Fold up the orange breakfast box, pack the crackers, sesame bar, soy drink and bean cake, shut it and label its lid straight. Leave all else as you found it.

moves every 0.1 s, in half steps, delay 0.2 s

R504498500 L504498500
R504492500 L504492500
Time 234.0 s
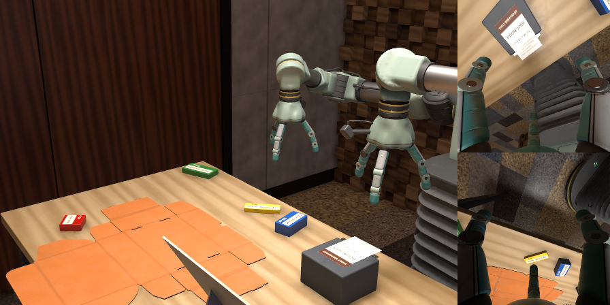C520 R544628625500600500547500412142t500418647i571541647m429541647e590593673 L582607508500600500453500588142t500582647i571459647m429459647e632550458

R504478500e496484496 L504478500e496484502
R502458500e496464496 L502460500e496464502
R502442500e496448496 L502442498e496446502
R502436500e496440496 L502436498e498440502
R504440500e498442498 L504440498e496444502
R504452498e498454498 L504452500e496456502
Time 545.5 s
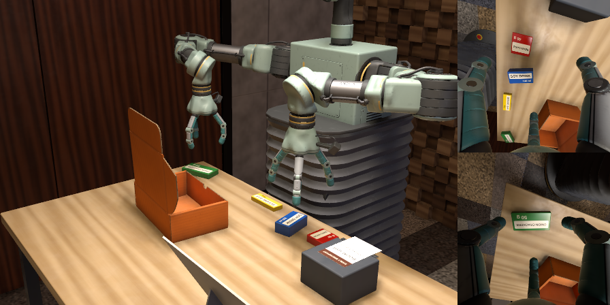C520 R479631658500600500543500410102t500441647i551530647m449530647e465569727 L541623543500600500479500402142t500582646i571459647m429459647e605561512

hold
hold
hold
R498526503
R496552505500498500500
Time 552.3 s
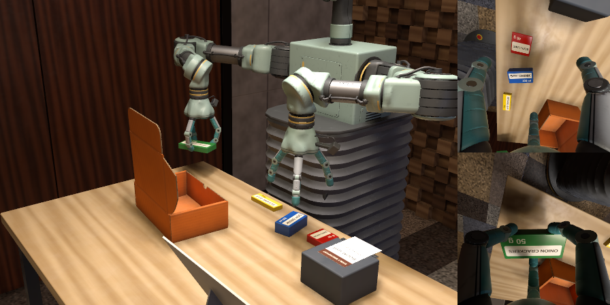C520 R477634657500600498548498412065t500461646i533516645m459523646e464570726 L541623543500600500479500402142t500582646i571459647m429459647e605561512

R465486373495436509500
R468484370504436508500
R469484368508436506500
R470486370513438506500
R470486370516440502500
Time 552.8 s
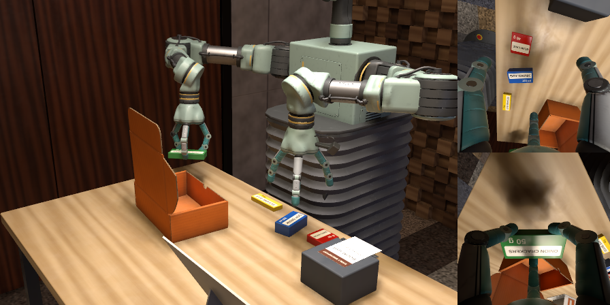C520 R469633634497599488578495438065t500462646i532517645m459523646e459568708 L541623543500600500479500402142t500582646i571459647m429459647e605561512

R470488370516442502500
R470492370514444498500
R469498368508448499500
R470502377504452498500
R478504411501466498500
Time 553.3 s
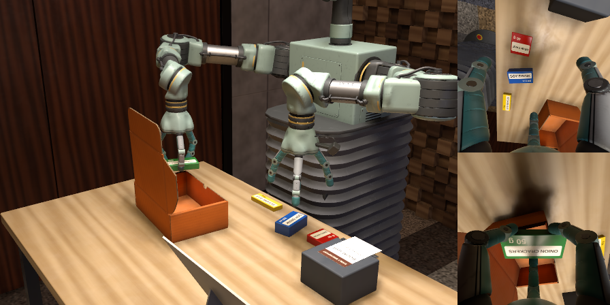C520 R462631606499600498598501478065t500462646i532517645m459523646e458562677 L541623543500600500479500402142t500582646i571459647m429459647e605561512

R487502452
R494498482499492502500
hold
hold
R502498501
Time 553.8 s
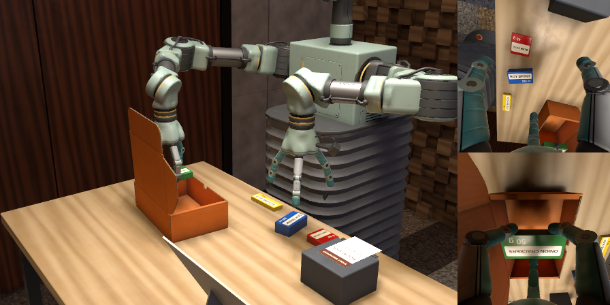C520 R458632590501600501600499499065t500462646i532517645m459523646e463562660 L541623543500600500479500402142t500582646i571459647m429459647e605561512

R502502501
R502526501
R500554503
R501578506
R499588504
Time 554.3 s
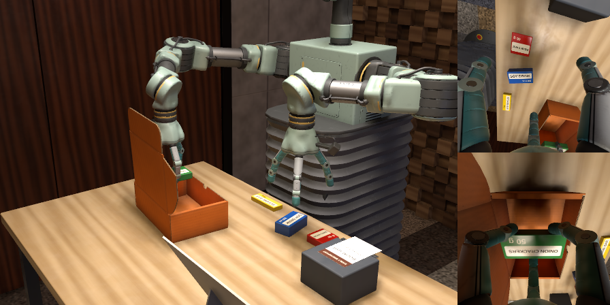C520 R458632589500600500600500500065t500462646i532517645m459523646e463563659 L541623543500600500479500402142t500582646i571459647m429459647e605561512

R502588504
R502580504
R503564502
R500548503t500502500i493500499m512494499
R500530503t500501500i497501500m504498500
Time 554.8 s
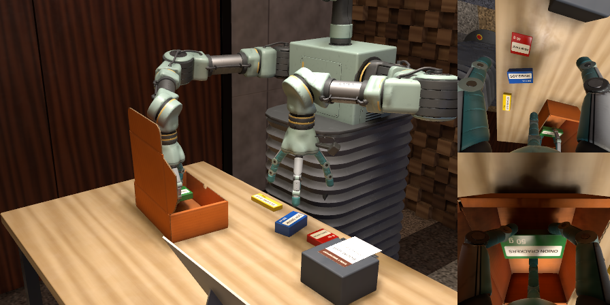C520 R458647590500600500600500500065t500462646i532517645m459523646e462573658 L541623543500600500479500402142t500582646i571459647m429459647e605561512

Rt500499500i501500500m499500500
Rt500498500i502501500m499501500
Rt500496500i503502500m498501500
Rt500495500i504503500m497502500
Rt500489501i511508501m493505500
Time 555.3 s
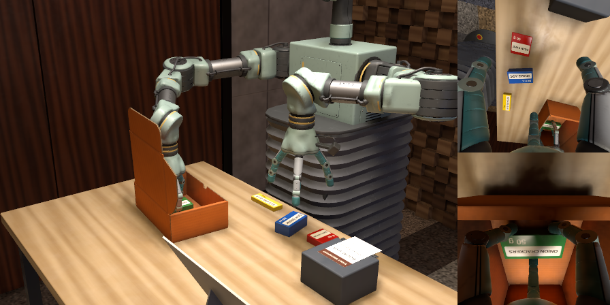C520 R458656590500600500600500500068t500461646i533516646m456524647e462578658 L541623543500600500479500402142t500582646i571459647m429459647e605561512

Ri509507501m495503500
Rm499501500
Ri503503500m503498500
Rm504498500
hold
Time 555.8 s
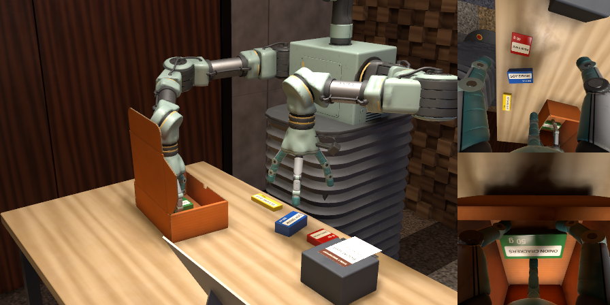C520 R458656590500600500600500500088t500449647i543524647m451528647e462578658 L541623543500600500479500402142t500582646i571459647m429459647e605561512

hold
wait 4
R500466503
R500436503
R500408503
R502400504
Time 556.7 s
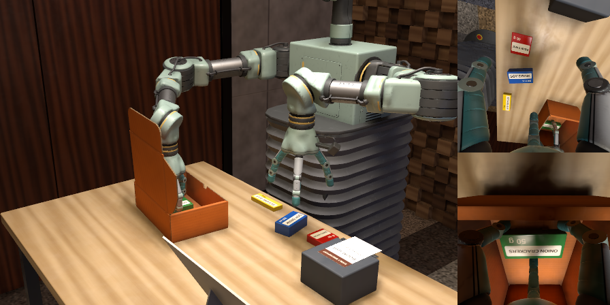C520 R458655590500600500600500500087t500449647i545525647m455526647e462577658 L541623543500600500479500402142t500582646i571459647m429459647e605561512

R502396504
R502402504
R500426503
hold
hold
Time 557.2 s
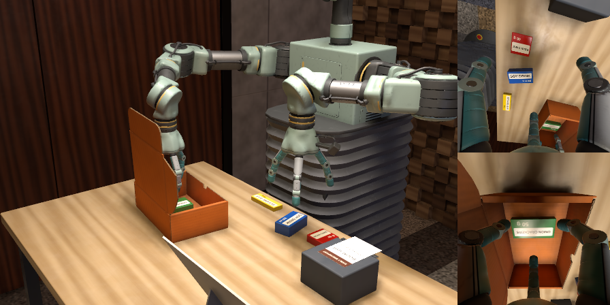C520 R458637590500600500600500500087t500449647i545526647m455526647e462566660 L541623543500600500479500402142t500582646i571459647m429459647e605561512

hold
hold
hold
R542496505500486500500t500505500i495498500m504498500
R582496509500472497500
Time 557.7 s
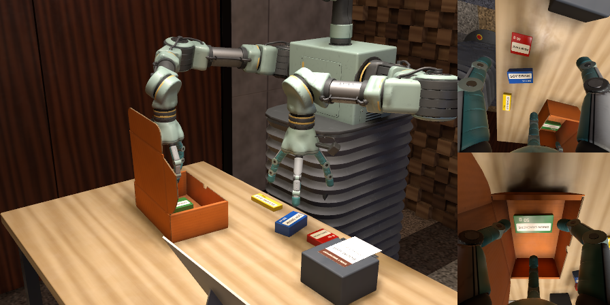C520 R458632590500600500600500500087t500449647i545526647m455526647e463562660 L541623543500600500479500402142t500582646i571459647m429459647e605561512

R617494513501464496500i496498500m504498500
R629494518501462496500t500503500i496498500m504498500
R633496518502464494500t500508499i490494499m511494499
R634500521502466494500t500500499i500499500m501499500
R634502521501468493500t500498500i502501500
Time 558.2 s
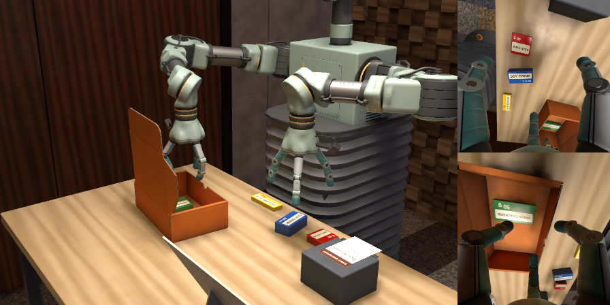C520 R475631591501600501598499518076t500454647i539523647m460523647e463561660 L541623543500600500479500402142t500582646i571459647m429459647e605561512

R635504522501470493500
R635508522499470494500
R632514523500472497500
R631520522497472500500
R632526520498472503500
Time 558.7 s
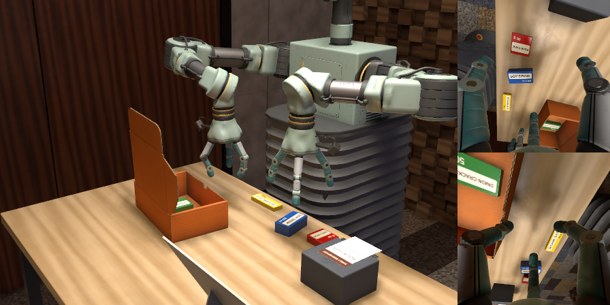C520 R501632595504600502592495538075t500454647i539523646m460523647e464562655 L541623543500600500479500402142t500582646i571459647m429459647e605561512

R630534519497470508500
R622542517494470511500
R588556514495478509500
R552562508
R522548505
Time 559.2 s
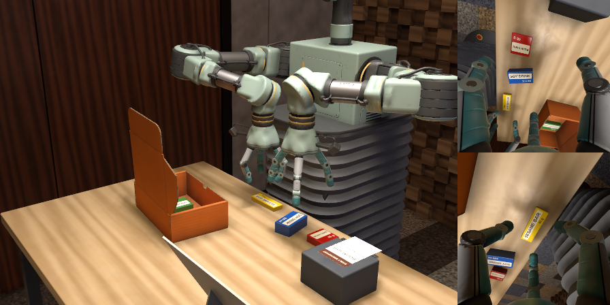C520 R525639598500600500583500556076t500454647i540523646m460523647e471565642 L542623543500600500479500402142t500582646i571459647m429459647e605561512

hold
R502510504
hold
hold
hold
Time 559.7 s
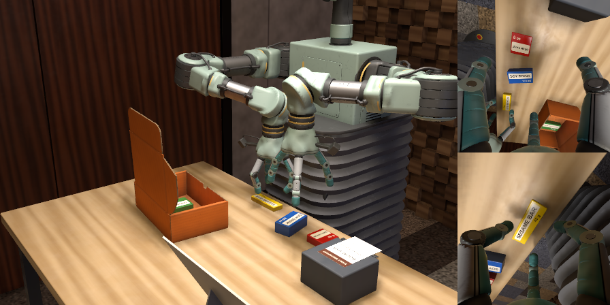C520 R530646598498600499581502558076t500454647i540523646m460523647e474571636 L541623543500600500479500402142t500582646i571459647m429459647e604561512

R494510498
R488524496500498500500
R488534496
R492538497
R497538500
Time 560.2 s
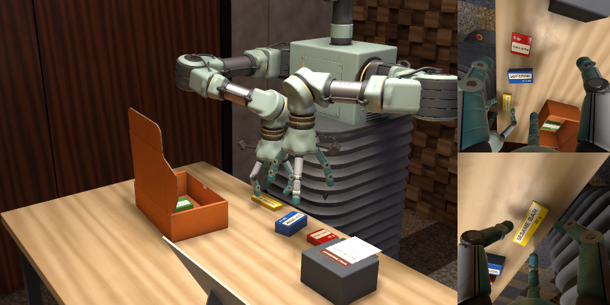C520 R529649598498600500581502559076t500454647i540523646m460523647e474572636 L542623543500600500479500402142t500582646i571459647m429459647e605561512

R499536502
R499526502
Re501506498
hold
hold
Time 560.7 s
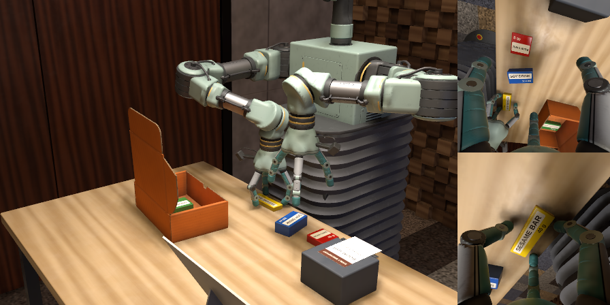C520 R528656597498600500581501559076t500454647i540523646m460523647e474577636 L541623543500600500479500402142t500582646i571459647m429459647e605561512

hold
hold
Rt500504500i496498500m504498500
Rt500505500m505498500
Rt500505500i496498500m505498500
Rt500505500i496497500m505497500
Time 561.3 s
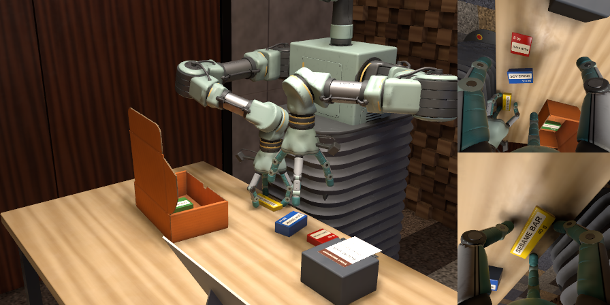C520 R528656597498600499581502559072t500456647i538522646m461522647e474577636 L541623543500600500479500402142t500582646i571459647m429459647e605561512

Rt500505500i496497500m505497500
Rt500505500i496497500m505497500
Rt500505500i496498500m505497500
Rt500505500i496498500m505497500
Rt500505500i496498500m505497500
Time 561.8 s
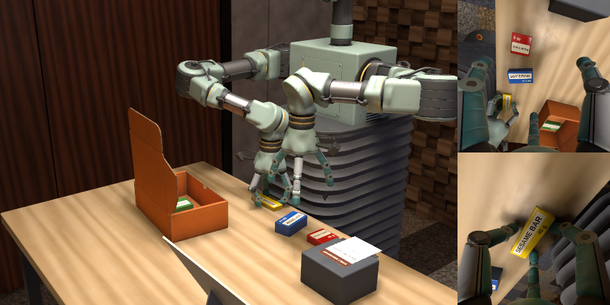C520 R528656597498600499581502559057t500463647i533518647m469518647e474577636 L541623543500600500479500402142t500582646i571459647m429459647e605561512

Rt500505500i496498500m505497500
Rt500505500i496498500m505497500
Rt500500499i496498500m500499500
Rt500499499i496497500
Ri496497500
Ri496497500m500500499
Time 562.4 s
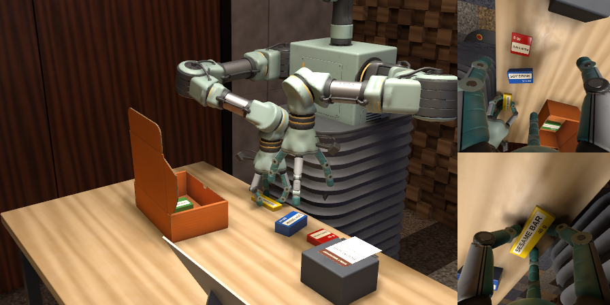C520 R528656597498600499581502559046t500468647i527516647m474516647e474577636 L541623543500600500479500402142t500582646i571459647m429459647e605561512

Rt500500501i495497499
Ri495497499
Rt500501500i499498500m502499500
Rt500506498i496497498m506496498
Rt500509497i493494497m510494497
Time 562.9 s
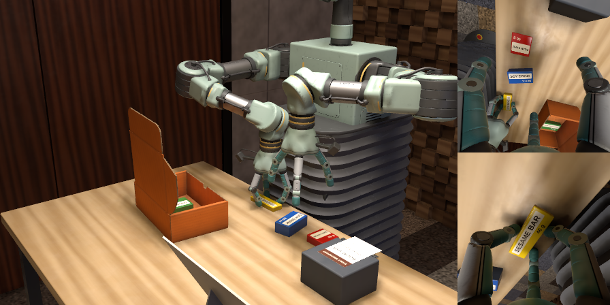C520 R528656597498600499581502559044t500466647i522514647m474515646e474577636 L541623543500600500479500402142t500582646i571459647m429459647e605561512

Rt500510497i490493496m510494496
Ri492493496m507495497
Rt500511497i493492497m504494498
Ri497492498m501494499
Ri499492499
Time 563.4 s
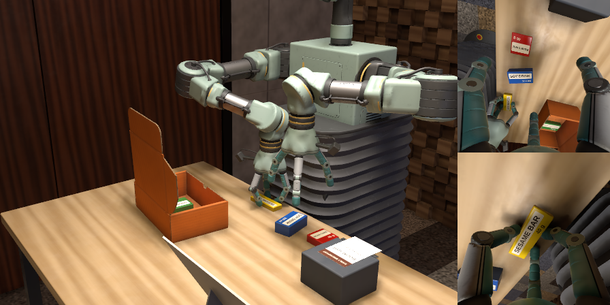C520 R528656597498600499581502559034t500467647i516513645m482513644e474577636 L541623543500600500479500402142t500582646i571459647m429459647e605561512

hold
Rt500510497i499492498m501493499
R500494503
R500480503i499491498m500493499
R500460503
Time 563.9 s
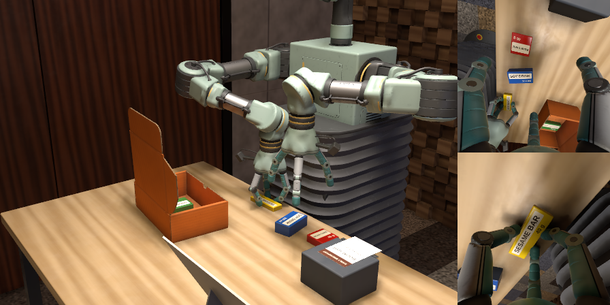C520 R528656597498600499581502559034t500467647i516512645m482513644e474577636 L541623543500600500479500402142t500582646i571459647m429459647e605561512

R500434503i501491498m499493499
R502412501
R503396502
R503392502
R500416503
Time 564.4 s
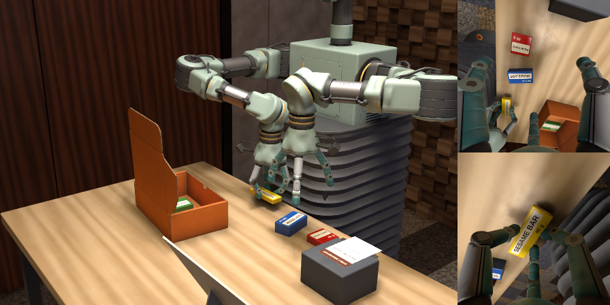C520 R528648597498600499581502559034t500466647i517511645m481512645e474571637 L541623543500600500479500402142t500582646i571459647m429459647e605561512

hold
R500478503
hold
hold
hold
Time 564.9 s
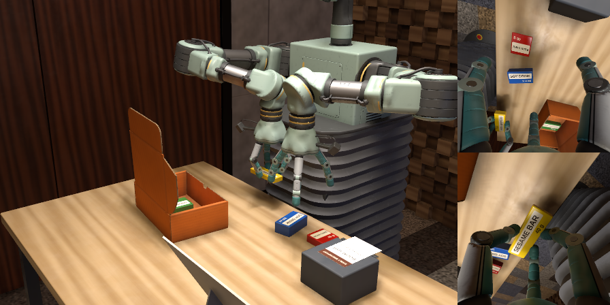C520 R528635597498600499581502559034t500466647i517511645m481512645e474561638 L542623543500600500479500402142t500582646i571459647m429459647e605561512

R472492496497520500500t500512496i501493499m498493499
R443486491495542503500
R418484484493560502500
R408484484493566502500
R407486483494568501500
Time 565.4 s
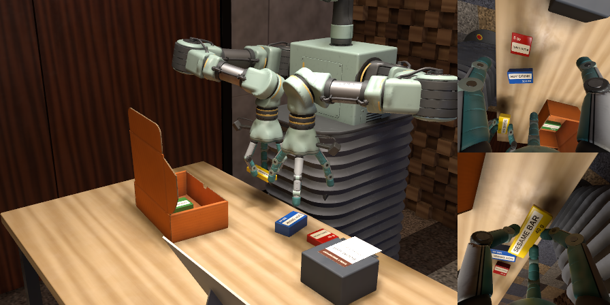C520 R523633596498600498587503549034t500466647i517511645m481511645e472561640 L542623543500600500479500402142t500582646i571459647m429459647e605561512

R406486484497568498500
R406488484498568496500
R406490487499570494500
R406494487501570496500
R406496487502570494500
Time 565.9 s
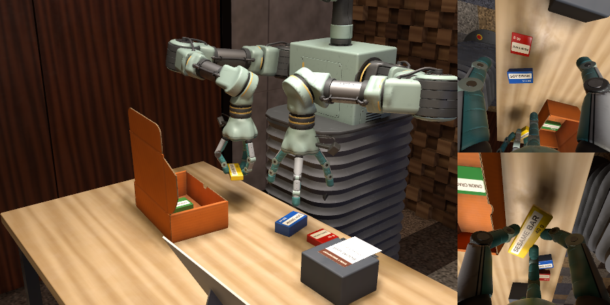C520 R507631593497600497599503510034t500466647i517511645m481511645e467562650 L541623543500600500479500402142t500582646i571459647m429459647e605561512

R404496486504568495500
R404498486504568495500
R406498487502568497500
R406500487504568498500
R404500486503568500500
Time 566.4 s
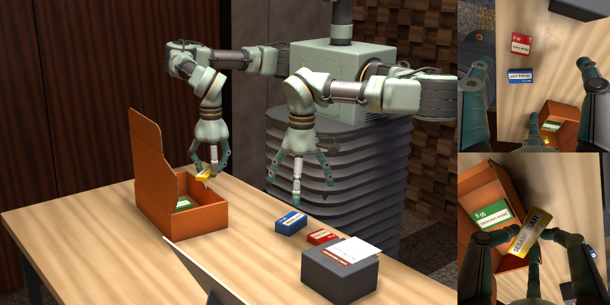C520 R486631589501600500592499460034t500466647i517511645m481511645e464565656 L541623543500600500479500402142t500582646i571459647m429459647e605561512

R404500486503570502500
R404502486502570504500
R409502487501566506500
R433500491501548506500
hold
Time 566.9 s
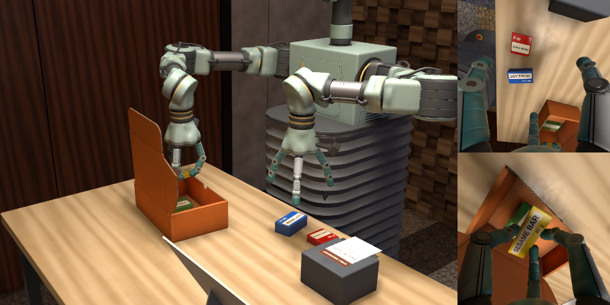C520 R470631586501600502567500426034t500466647i517511645m481511645e464566656 L541623543500600500479500402142t500582646i571459647m429459647e605561512

hold
R496498502
hold
hold
R500522503
R500546503
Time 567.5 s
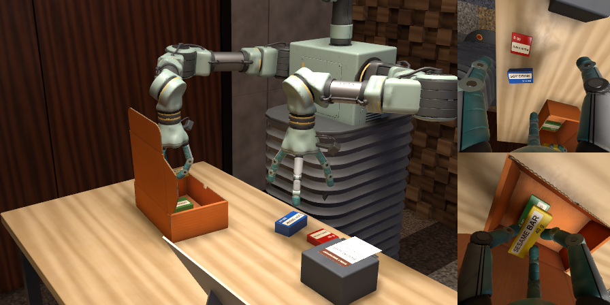C520 R461632585499600502550502413034t500466647i517511645m481511645e464567654 L542623543500600500479500402142t500582646i571459647m429459647e605561512

R500568503
R500574503
R500570503
R500560503
R502548504
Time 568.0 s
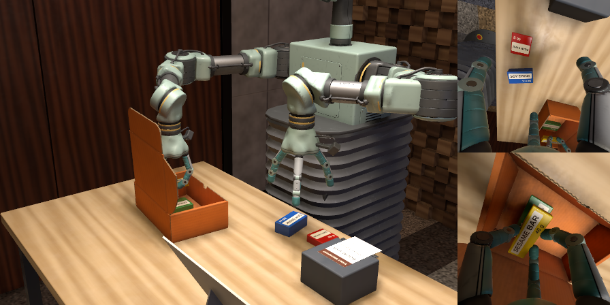C520 R461640585499600502550502413034t500466647i517511645m481511645e464573654 L541623543500600500479500402142t500582646i571459647m429459647e605561512

R503538502t500510497i500496499m500496499
R500524503t500503499i500498500m500498500
R500512503t500499500i501500500m499500500
Rt500498500i502501500m498501500
Rt500497500i504501500m496502500
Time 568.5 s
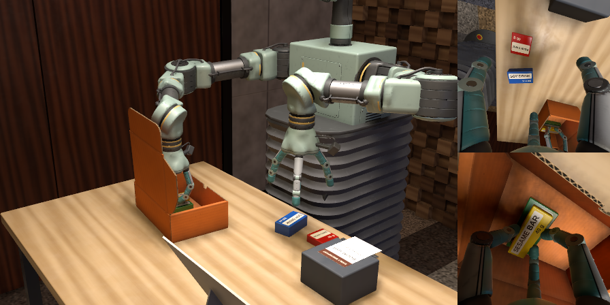C520 R461650584499600502550502413035t500466647i516511645m481512645e464579653 L541623543500600500479500402142t500582646i571459647m429459647e605561512

Rt500496500i505502500m495502500
Rt500493500i514507501m489506501
Rt500496499m490506501
Rt500501499i511505501m492505501
Rt500504500m495502501
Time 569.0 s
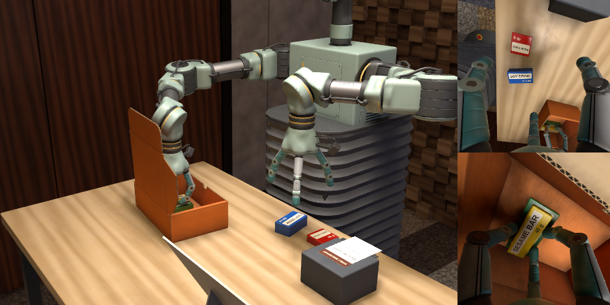C520 R461651585499600502550502413044t500461647i520513645m477514645e464580653 L541623543500600500479500402142t500582646i571459647m429459647e605561512

Rm497501501
hold
hold
hold
R500460503
R500422503
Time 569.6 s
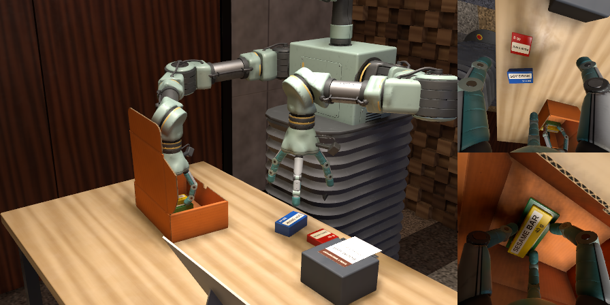C520 R461651585499600502550502413060t500462647i533519646m467519647e464580653 L541623543500600500479500402142t500582646i571459647m429459647e605561512

R502388501
R503384502
R503412502
R502448504
hold
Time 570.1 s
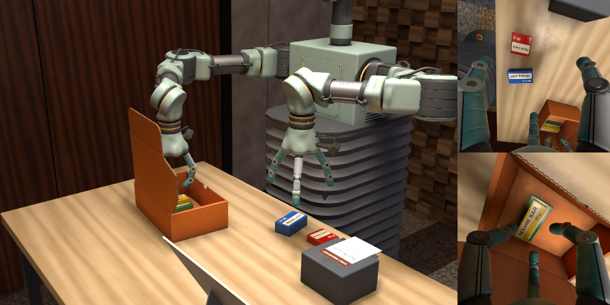C520 R461636584499600502550502413060t500462647i533519646m467519647e464571654 L541623543500600500479500402142t500582646i571459647m429459647e605561512

hold
R500496503
hold
R500496503499496502500t500504500i497498500m504498500 Lt500495500i496502500m504502500
R494486508495474509500t500505500i496498500 L501500508t500487500i490506500m511506500
R487474513492446519500t500505500m504498500 L500504513i490506500
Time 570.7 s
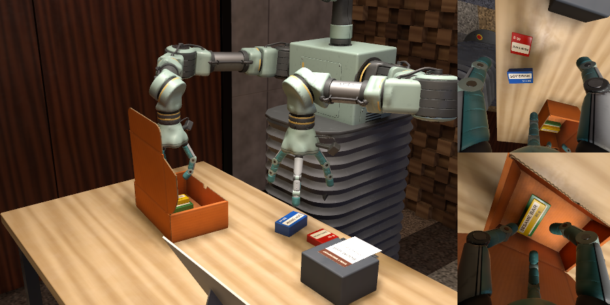C520 R461632584499600502550502413060t500462647i533519646m467519647e464567654 L541623543500600500479500402142t500582647i571459647m429459647e605561512

R481464521490424525500t500505500i496498500m504498500 L502508517t500490500i491505500m510505500
R479460524493414528500i497498500m504498500 L501510518500498500500t500494500i491505500m509505500
R478460528496410528500t500506498i493496498m508495498 L501510518t500495500i491505500m510506500
R479462530499408530500t500501500i498499500m502499500 L501510518t500495500i491505500m510506500
R480462532502408530500 L501510518t500494500i492505500m503502500
